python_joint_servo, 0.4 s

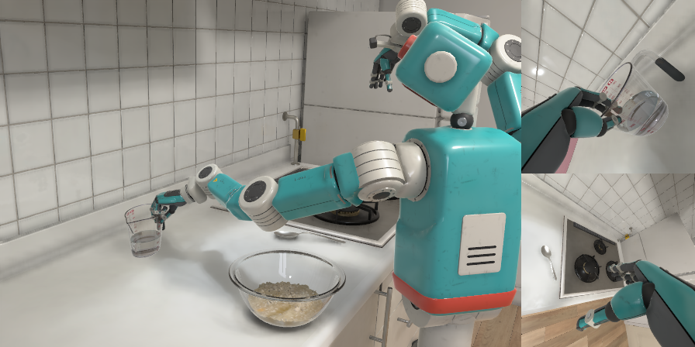R joints 148 11 -88 81 -74 98 -109, 300 22 405, 0 0 -100, 100 0 0, 63, tips 10 -8 81, 14 69 82, 3 70 83, -8 70 80, -19 69 68. L joints 51 46 -23 49 -4 -60 66, 421 487 86, 15 35 -93, -36 -86 -38, 0, tips 10 -27 82, 19 -34 82, 4 -36 83, -6 -26 41, -14 -26 36. Torso joints 385. Camera -721 547 504, 93 -24 -26, -24 -97 3
right.servo_j([2.583, 0.200, -1.538, 1.408, -1.300, 1.705, -1.911])
right.gripper.move(0.063)
right.move_thumb(0.010, -0.008, 0.081)
right.move_index(0.014, 0.069, 0.082)
right.move_middle(0.003, 0.070, 0.083)
right.move_ring(-0.008, 0.070, 0.080)
right.move_little(-0.019, 0.069, 0.068)
left.servo_j([0.887, 0.798, -0.399, 0.857, -0.073, -1.042, 1.149])
left.gripper.move(0.000)
left.move_thumb(0.010, -0.027, 0.082)
left.move_index(0.019, -0.034, 0.082)
left.move_middle(0.004, -0.036, 0.083)
left.move_ring(-0.006, -0.026, 0.041)
left.move_little(-0.014, -0.026, 0.036)
torso.move(0.385)

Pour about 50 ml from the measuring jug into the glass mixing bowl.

right.servo_j([2.583, 0.201, -1.538, 1.409, -1.299, 1.705, -1.910])
left.servo_j([0.550, 1.006, -0.279, 1.235, 0.110, -1.060, 1.149])
left.move_thumb(0.014, -0.051, 0.069)
left.move_index(0.013, -0.024, 0.078)
left.move_middle(0.003, -0.023, 0.076)
left.move_ring(-0.006, -0.026, 0.038)
left.move_little(-0.014, -0.027, 0.035)
